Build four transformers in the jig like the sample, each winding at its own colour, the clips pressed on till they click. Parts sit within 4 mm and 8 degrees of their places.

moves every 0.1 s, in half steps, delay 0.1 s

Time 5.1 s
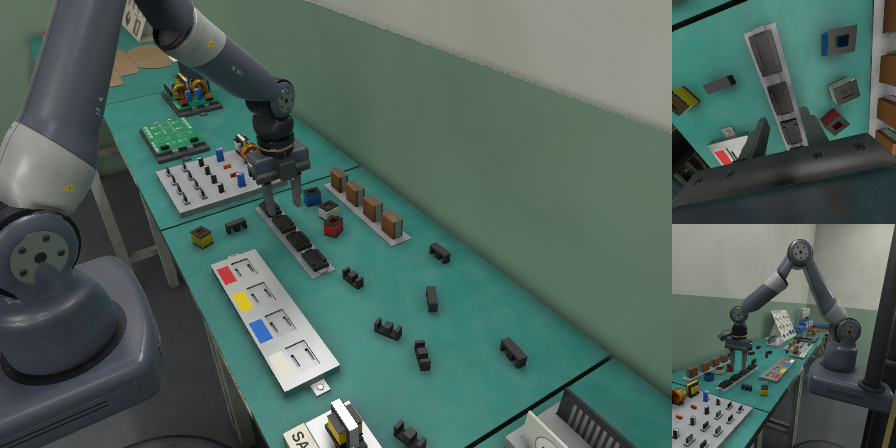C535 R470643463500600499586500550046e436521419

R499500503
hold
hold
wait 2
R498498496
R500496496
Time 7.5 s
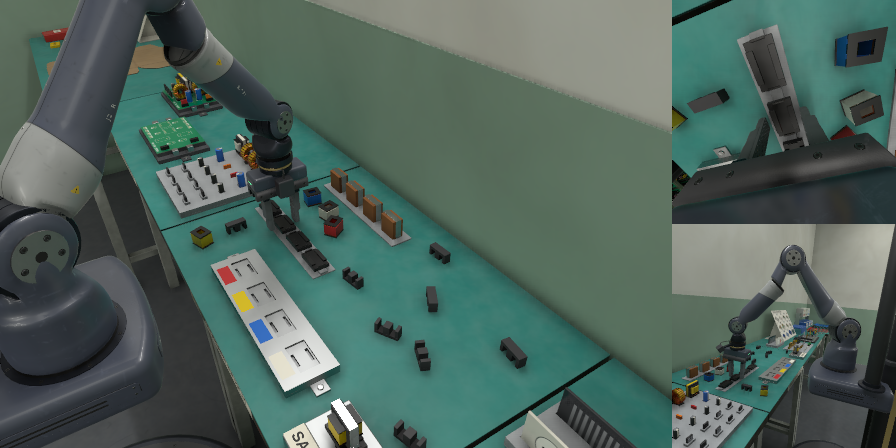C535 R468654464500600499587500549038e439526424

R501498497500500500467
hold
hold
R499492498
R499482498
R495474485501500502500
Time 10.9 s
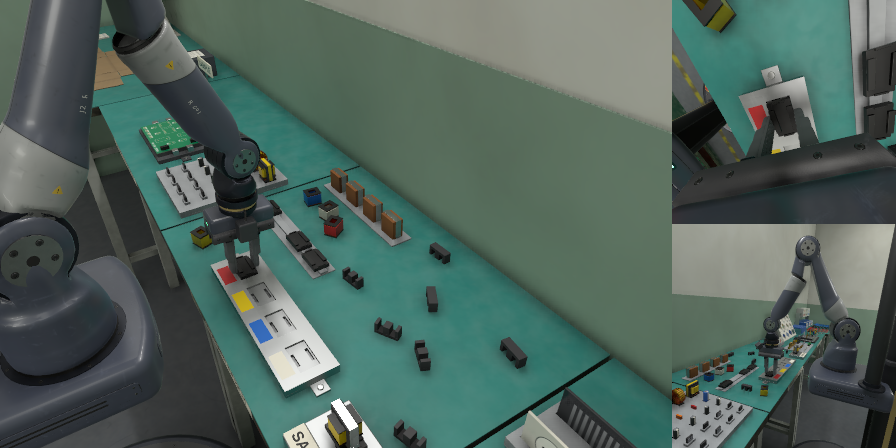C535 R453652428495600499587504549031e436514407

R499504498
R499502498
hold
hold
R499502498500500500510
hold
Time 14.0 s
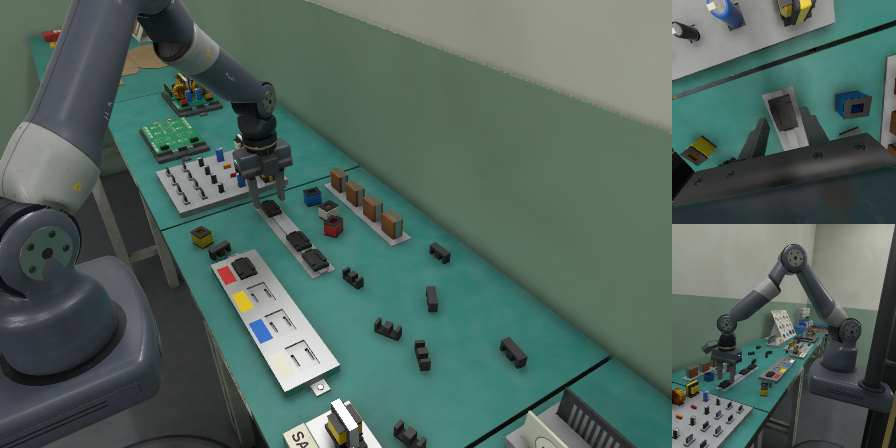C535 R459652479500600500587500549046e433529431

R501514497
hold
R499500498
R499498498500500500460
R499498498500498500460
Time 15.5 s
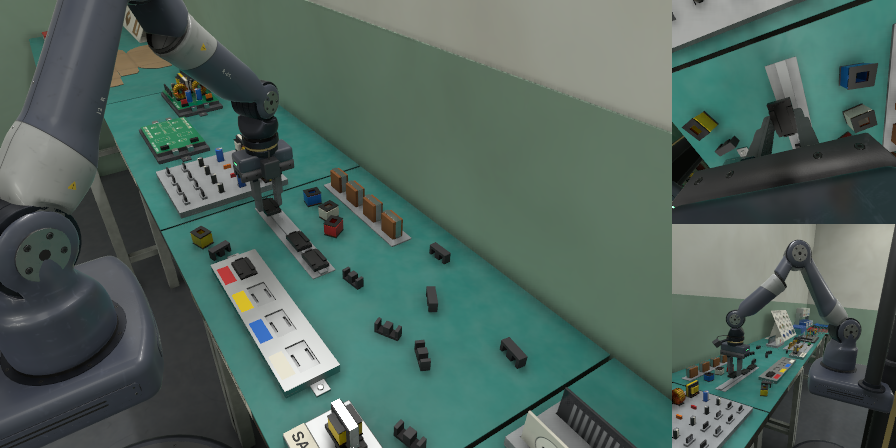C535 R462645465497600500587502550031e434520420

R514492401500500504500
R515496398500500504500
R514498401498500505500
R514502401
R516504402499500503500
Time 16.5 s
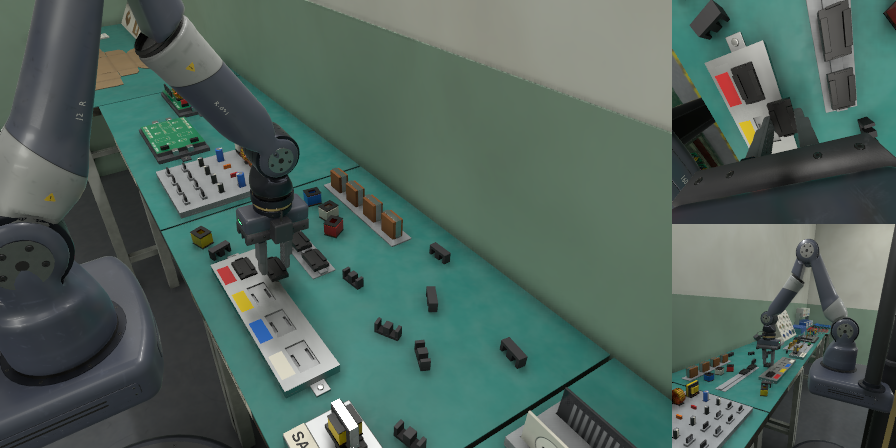C535 R468648420490599500587509549031e443514399

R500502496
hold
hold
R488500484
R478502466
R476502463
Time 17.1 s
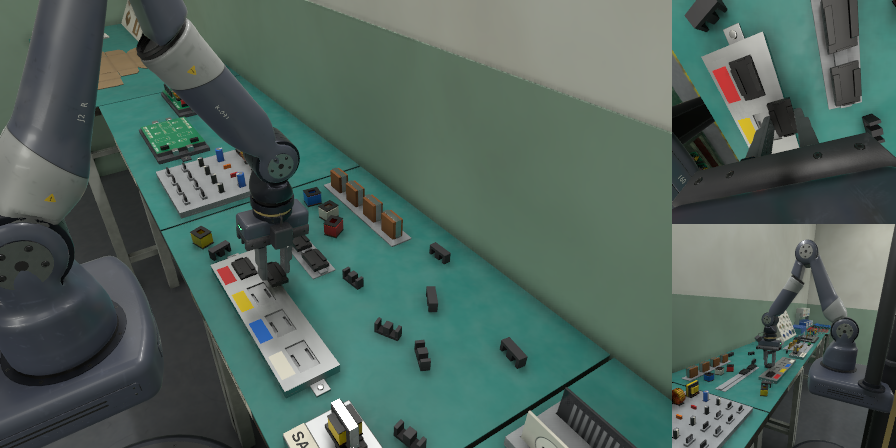C535 R467648417490599500587509549031e442513397

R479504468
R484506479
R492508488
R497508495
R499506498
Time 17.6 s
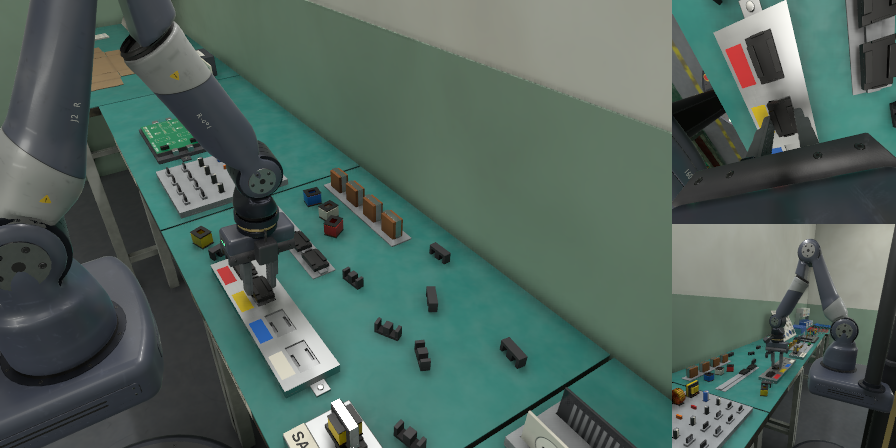C535 R463650411490599500587509549031e442513396

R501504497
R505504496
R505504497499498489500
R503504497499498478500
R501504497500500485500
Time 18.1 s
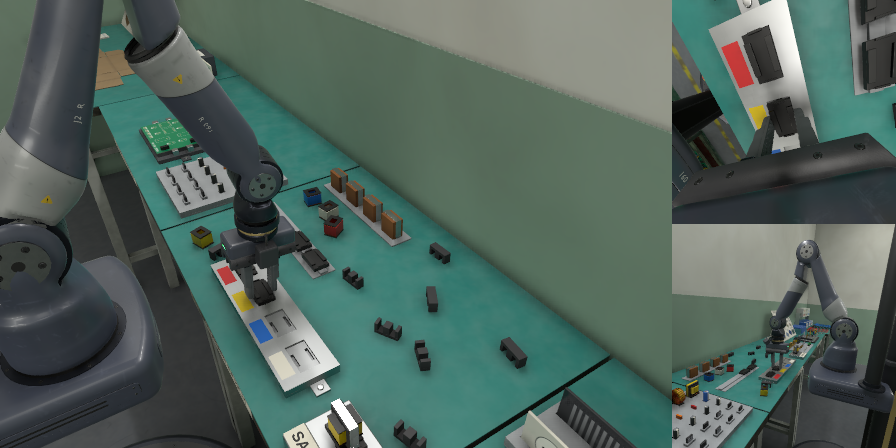C535 R463652411495600500587504550031e442513397

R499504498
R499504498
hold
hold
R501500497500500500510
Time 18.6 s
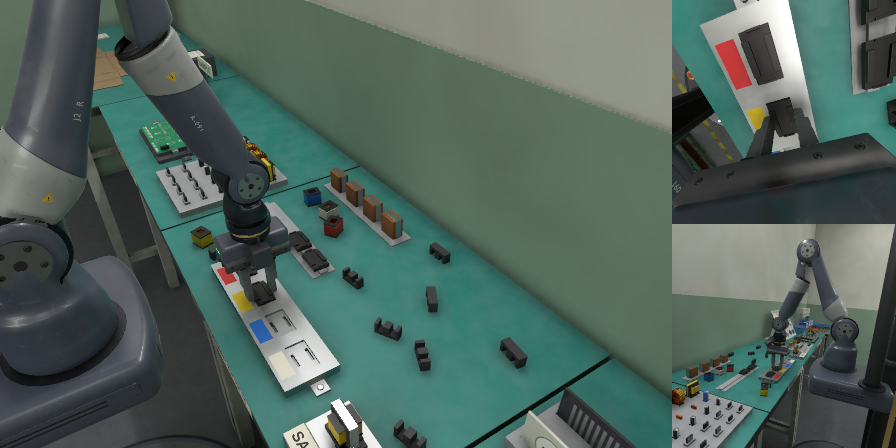C535 R463652411499600500587501549031e442513397

hold
hold
hold
R499492498
R499480498
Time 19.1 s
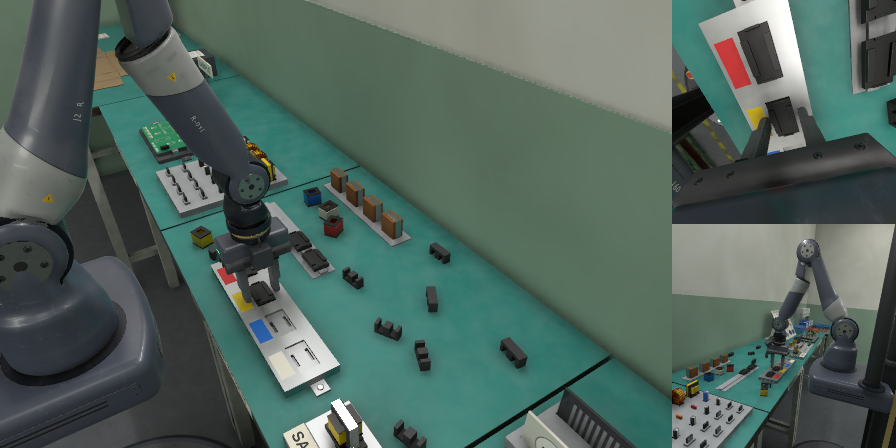C535 R463652411499600500587501549041e442513397

R501464506
R506454517
R515464542
R527488573500502500500
R535508594500502500505
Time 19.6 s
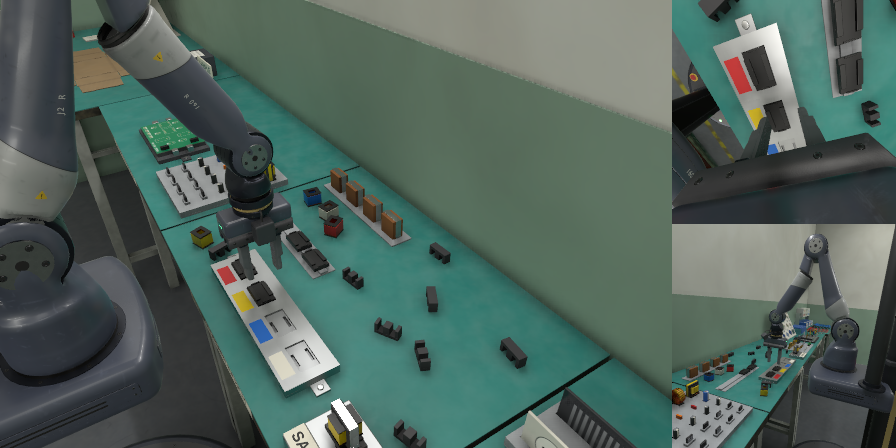C535 R466644420500600500587500549041e436510397

R535516599
R533518595502502499500
R533518590
R527514573
R518506549500500500500
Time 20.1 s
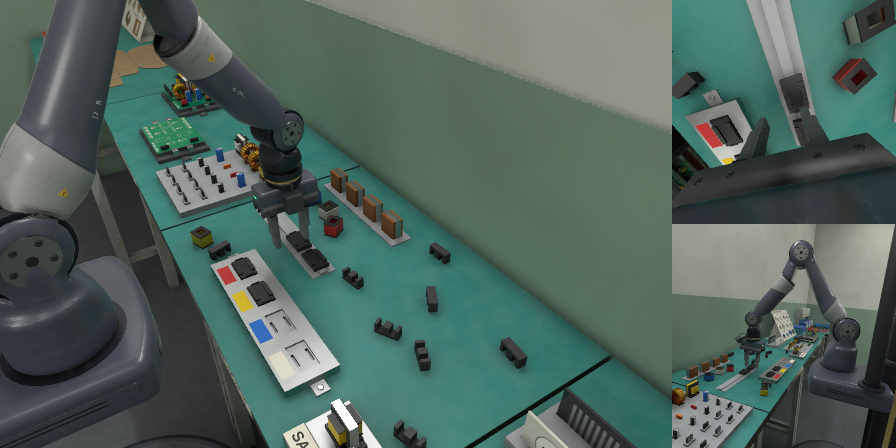C535 R475649445500600500588500548046e442520412

R510502526
hold
hold
hold
R499498498
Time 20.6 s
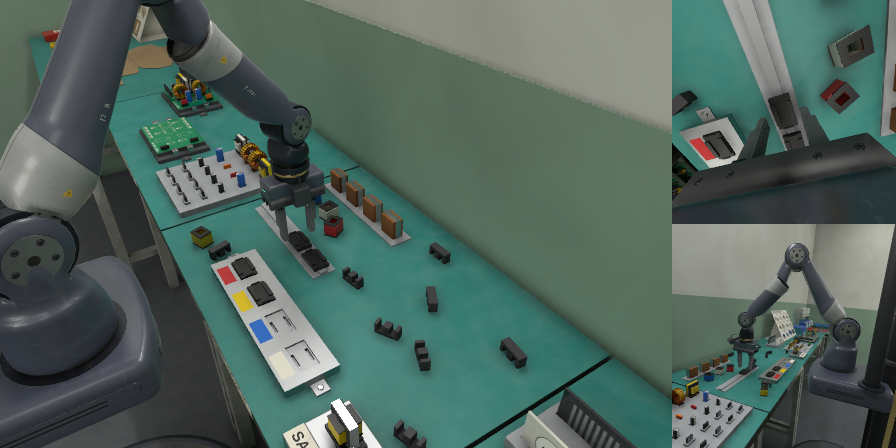C535 R477649449500600499588500548046e443521414

R499500498
R499510498500498500500
R499520498500496500500
R500520500
R500514500
R499506498
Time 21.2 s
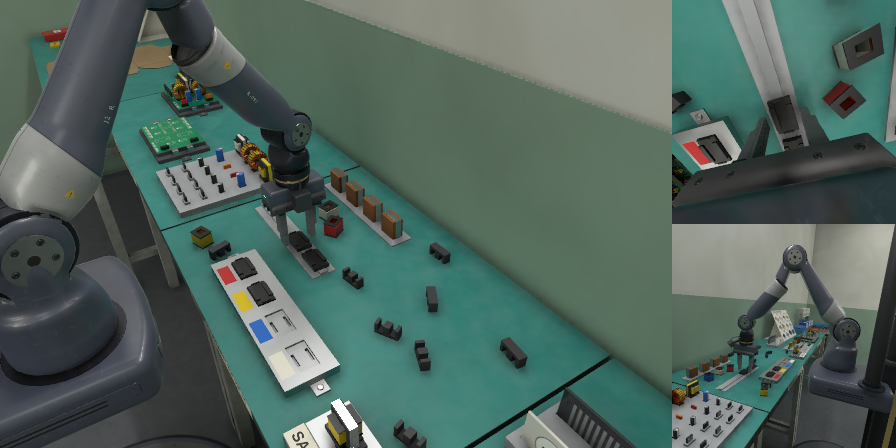C535 R477653449500600499587501549046e445524416

hold
hold
R499498498502500499460
R499498498502500499460
R499498498500500500460
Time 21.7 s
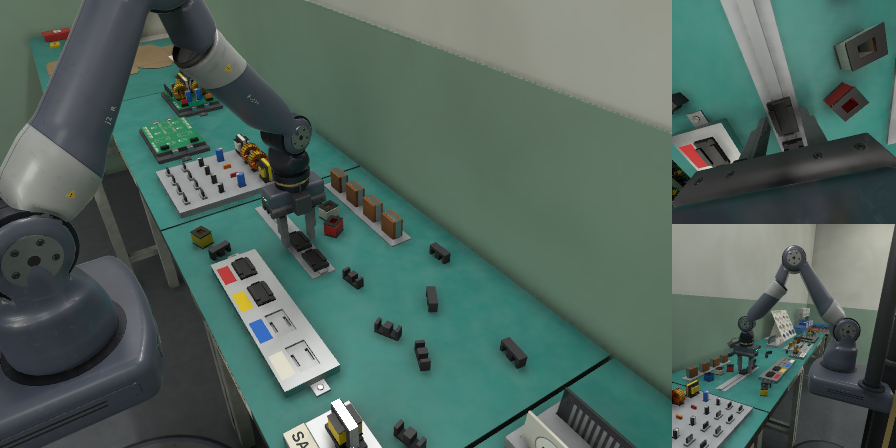C535 R477653449500600500587500549035e445523416

R499500498500500500465
hold
hold
R499496498
R499486498
R500472491
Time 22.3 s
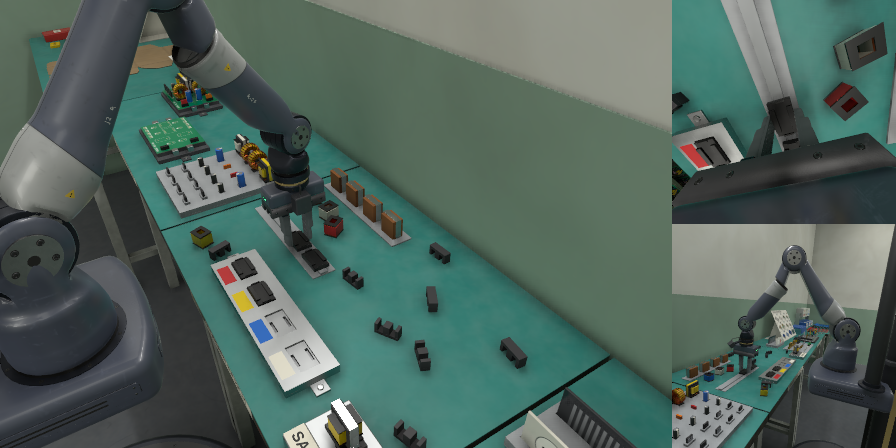C535 R477652449500600500587500549031e444523415

R501460464499500503500
R502458433501500506500
R504472408501500506500
R502490395499500507500
R502502391499500507500
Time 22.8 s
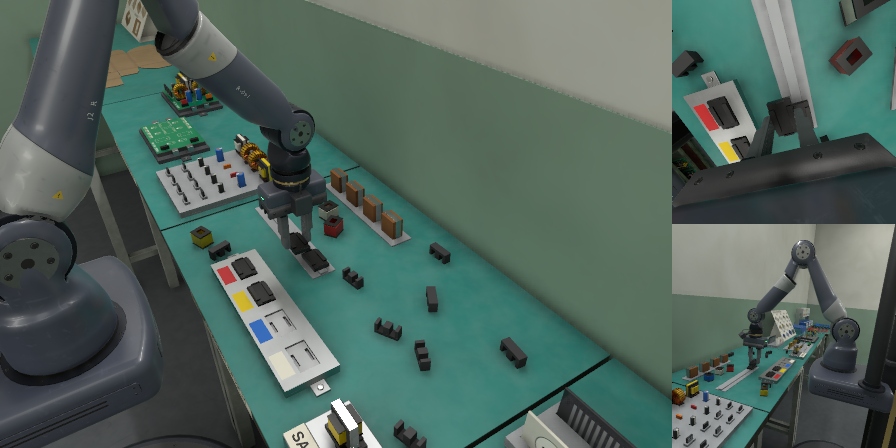C535 R477645430495600500587504549031e443515402

R504508390499500507500
R504514395499500507500
R504514403
R501510431499500503500
R500506458
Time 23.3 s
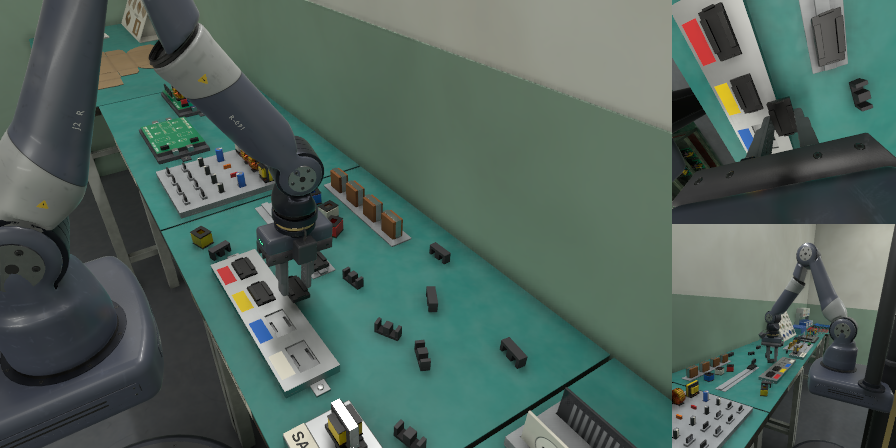C535 R478648405490599501587508549031e448514390

R501504479
hold
hold
R498498501
R497498497
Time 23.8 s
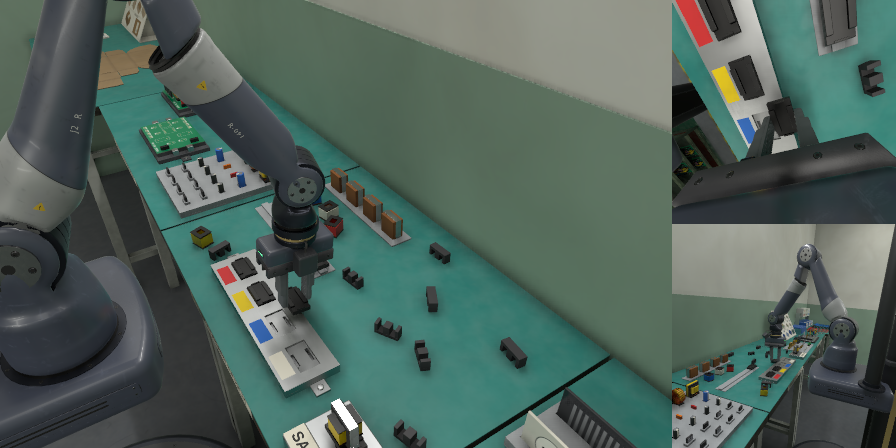C535 R478648402490599500586509549031e448514389

R488500484
R479502470
R477504464
R476504467
R484506479
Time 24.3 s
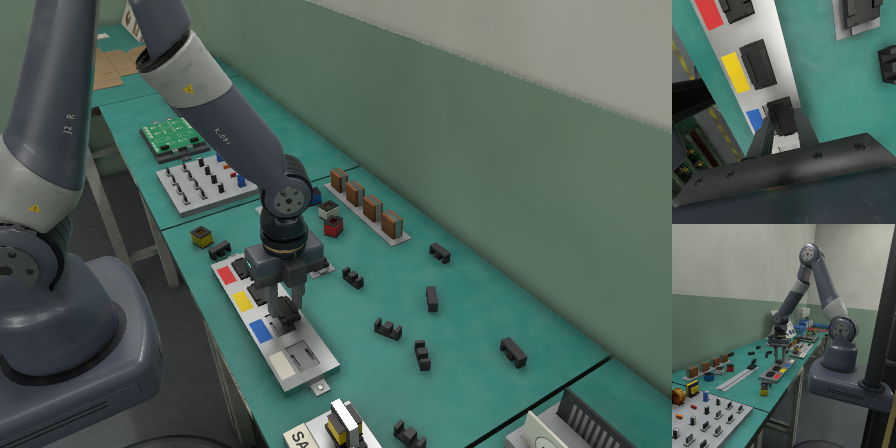C535 R473649395490599500587509549031e447513385

R493508490
R497508495
R499506498
R502504499
R505504497
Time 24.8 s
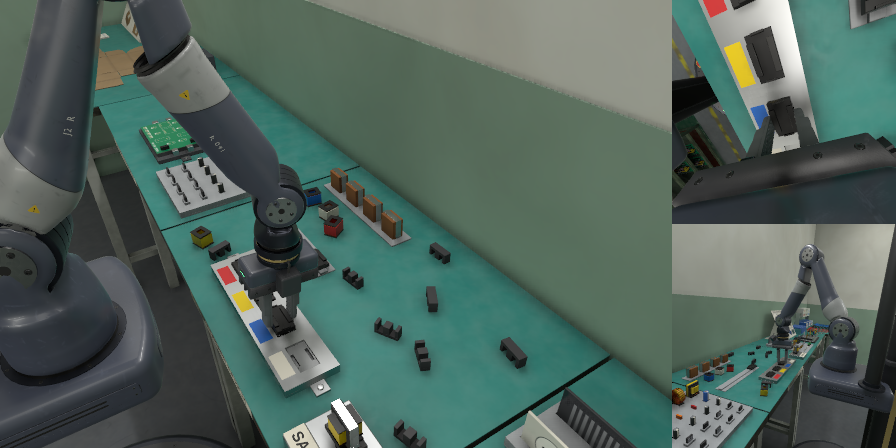C535 R473651394490599500586509549031e449514385

R504504498499500489500
R502504499501500479500
R500504500501500484500
R500504500
hold
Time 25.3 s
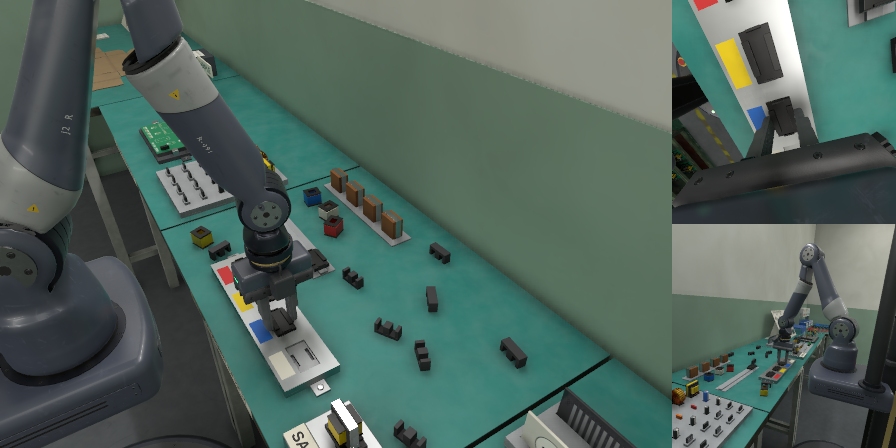C535 R473652394500600500587500549031e448513386

hold
R500502500500500500510
hold
hold
hold
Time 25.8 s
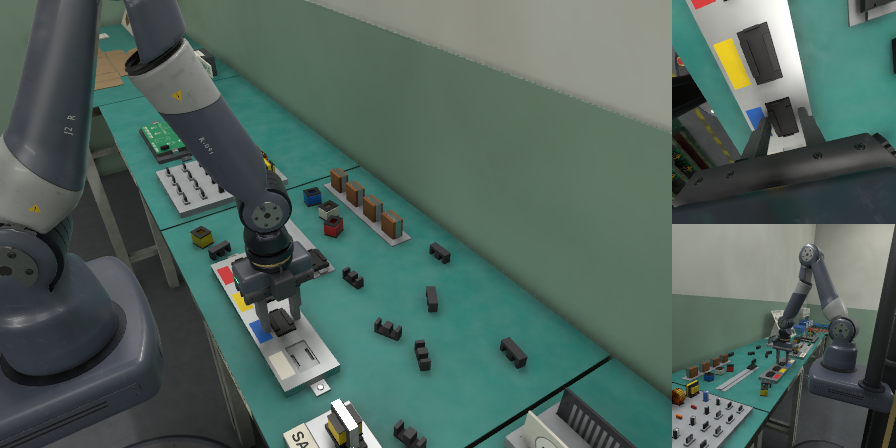C535 R473653394500600500587500549041e448513386

R497496499
R497484499
R501472502
R506464517
R511462539
R520478568
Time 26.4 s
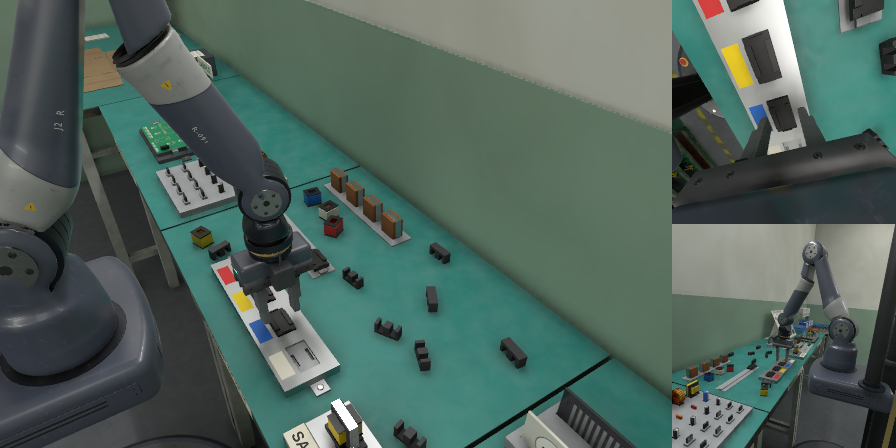C535 R474646397500600500587500549041e441510386

R529498590500500500505
R532512602
R531516600
R530516594
R527514587
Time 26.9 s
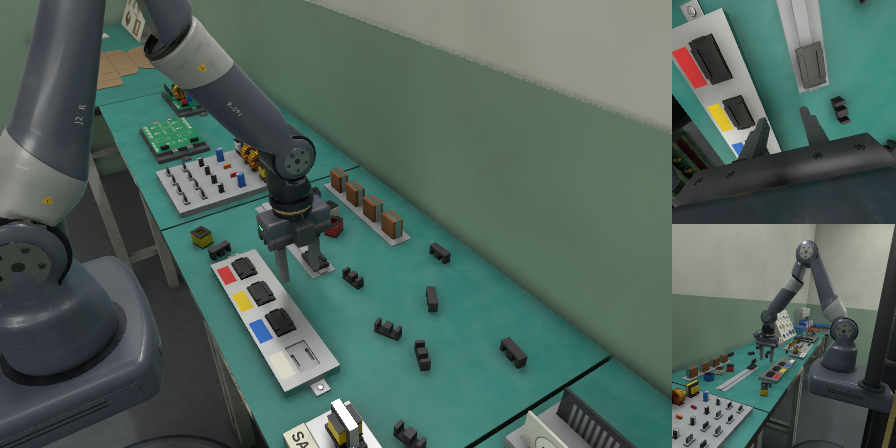C535 R482647422499600499587501549046e446516401

R521508563502502499500
R511502537
R505498515
R502500504
hold
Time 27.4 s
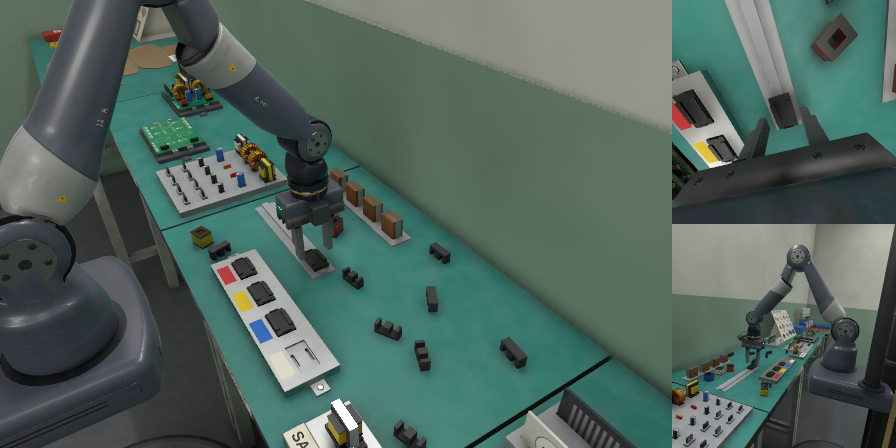C535 R486649434500600500587500549046e448520406

hold
R499510498500498500500
R499522498
R499522498
R499514498
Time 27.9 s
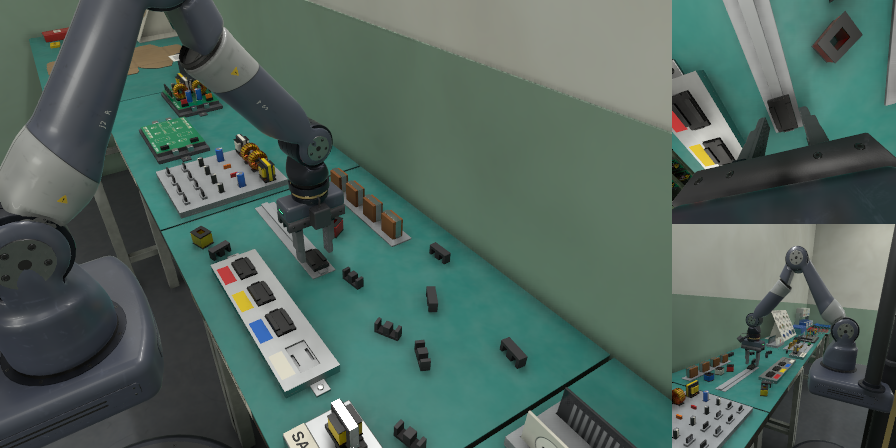C535 R486652434500600500587500549046e450522407

hold
hold
R499500498500500500460
R499500498500500500460
R500498500500500500460
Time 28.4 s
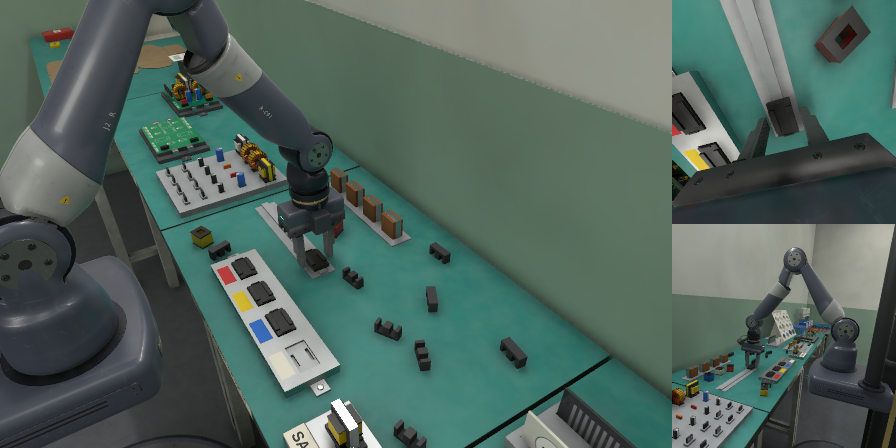C535 R485654434499600500587501549039e450523408

R500498500500500500465
hold
hold
R499496498
R499486498
R499476494
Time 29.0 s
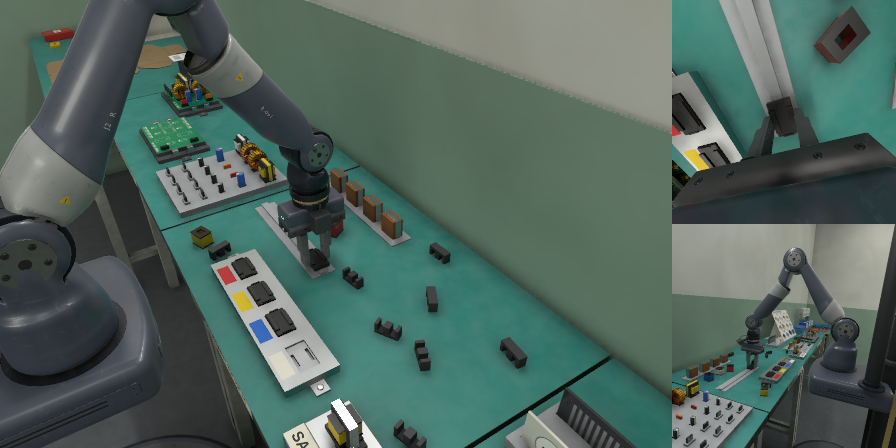C535 R486653434499600500587501549031e450522407

R500468476
R502464453501500502500
R503470426500500504500
R504480408501500506500
R505490401501500506500
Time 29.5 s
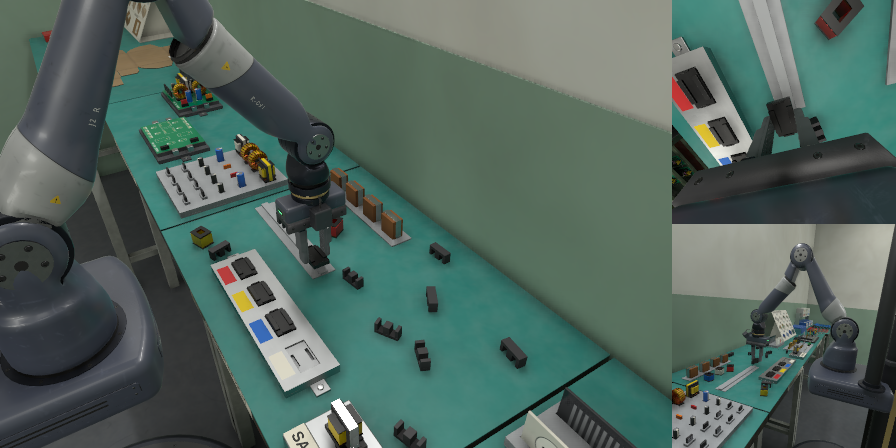C535 R486645422497600500587502549031e447516397

R505494401498500505500
R506498403498500505500
R504504403498500505500
R504508410498500505500
R502512420498500505500
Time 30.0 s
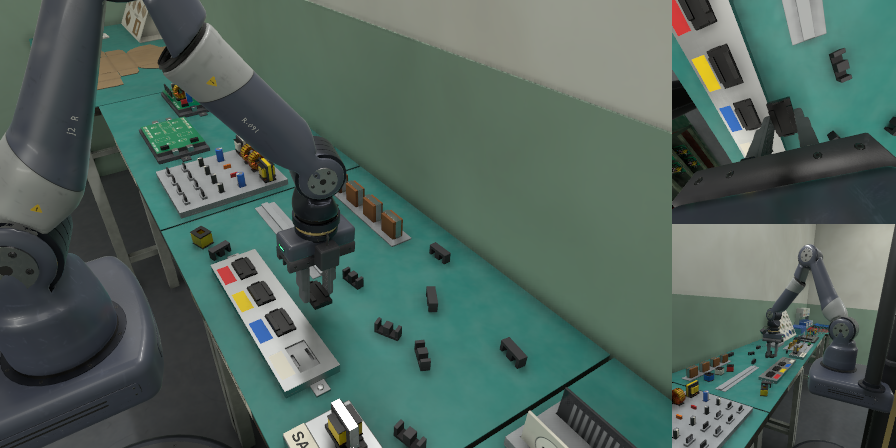C535 R488645395492600500587507549031e450514383

R502514446
R500516471
R499510489500500500500
hold
hold
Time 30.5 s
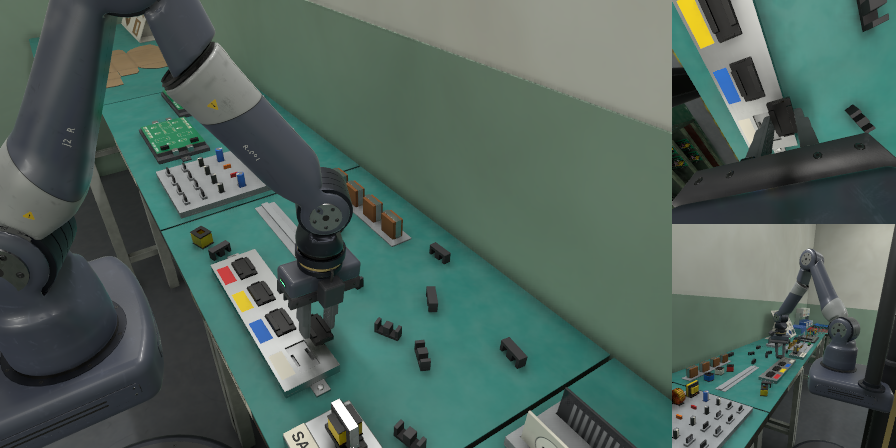C535 R488648385490599500587509549031e453516379

R500498500
R498498496
R490500483
R479502468503500501500
R474504463
R477506469
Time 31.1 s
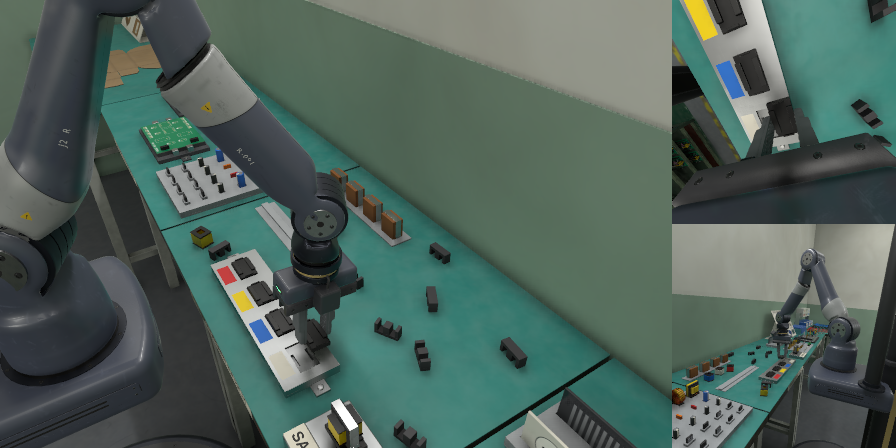C535 R486648382489599501587509549031e453515377

R484508479
R492508488
R497506495
R499506498
R502504499
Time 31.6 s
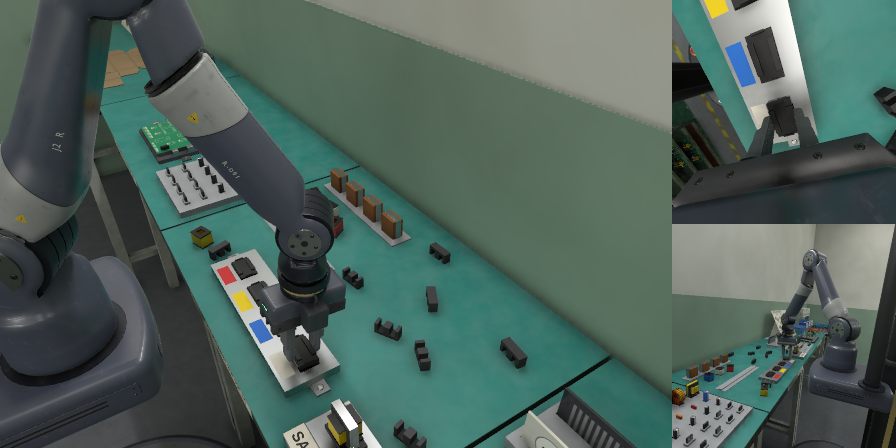C535 R482650376489599501587509549031e453516374

R505502497499500498500
R504502498499500489500
R502504499500500480500
R500506500500500485500
R500506500
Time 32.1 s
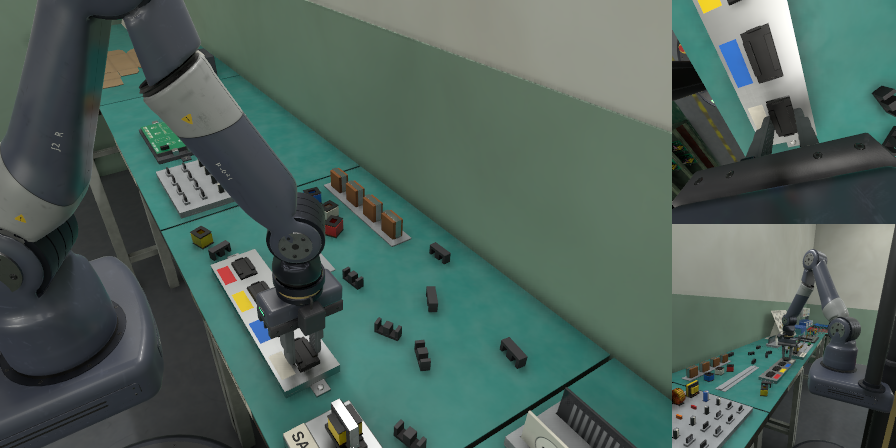C535 R483652376498600501587501549031e452515374

hold
hold
hold
R500500500500502500510
hold
hold
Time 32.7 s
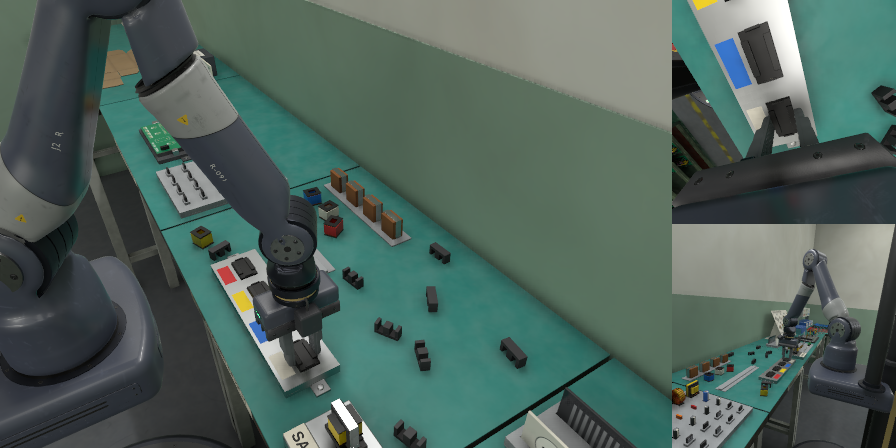C535 R483652376499600501587501549038e453515374

hold
R499492498
R499478498
R506462493500498500500
R518450481500494500500
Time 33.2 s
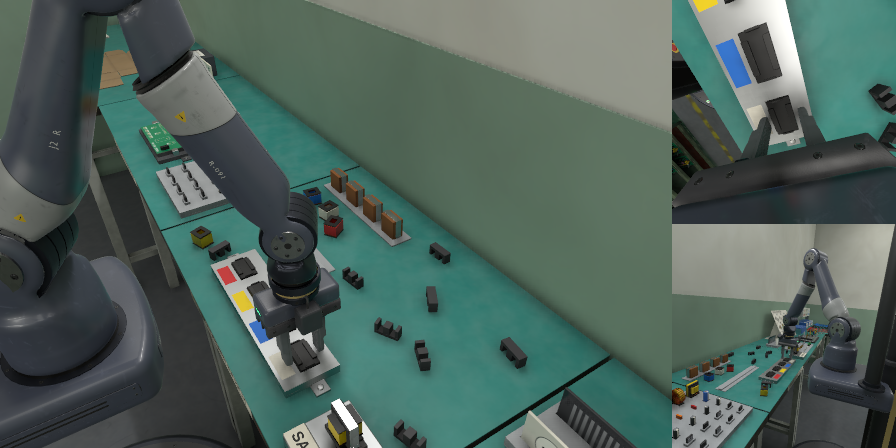C535 R483649376499600501587501549041e449513374

R540450462499490498500
R562458443499486498500
R573470433500484500488
R579480428500484500500
R580492425500484500500
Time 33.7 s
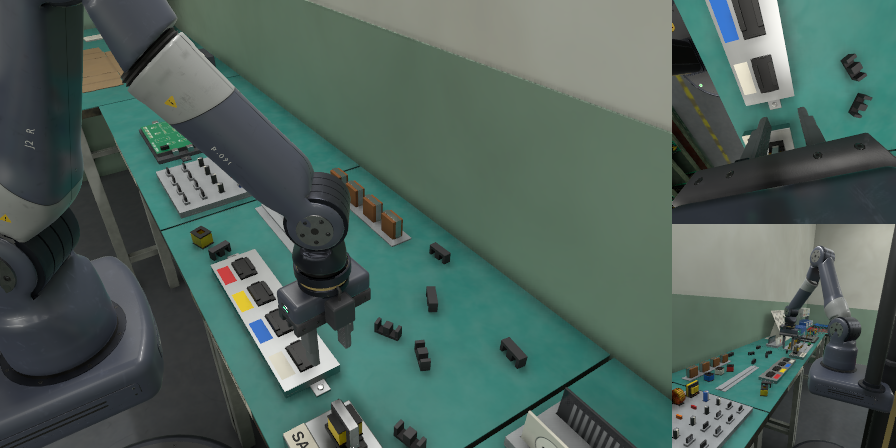C535 R498638363499600501581500559034e449513366

R578502426498482501500
R574518432497484499500
R563538442499486498500
R544546457499490498500
R522540481
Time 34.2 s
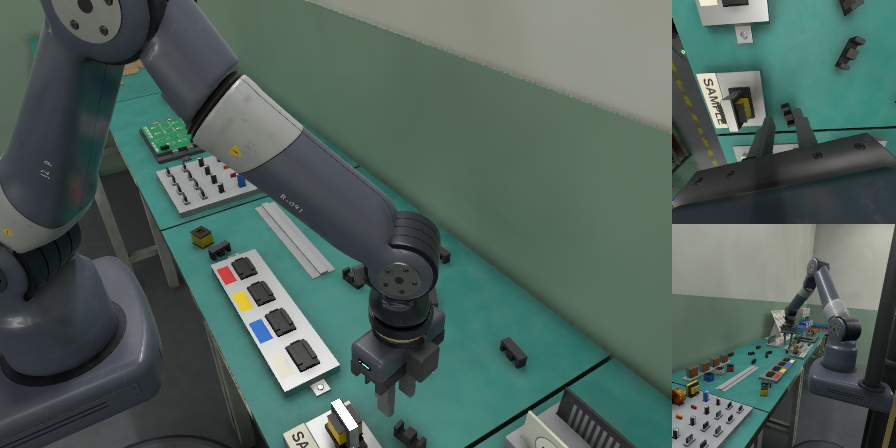C535 R518644345499600500571501570029e463524357

R506526495
R500510500
hold
hold
hold
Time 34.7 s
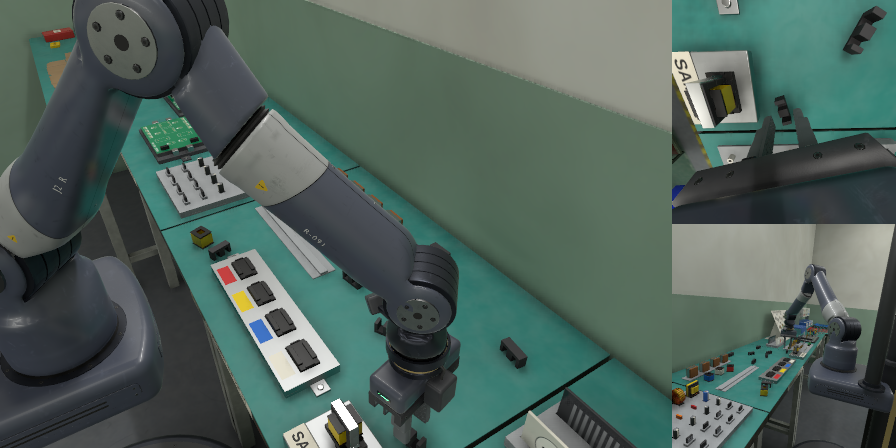C535 R519648343499600500571500571029e465527356

hold
R496498502
hold
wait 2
R500516500500498500500
R500532500
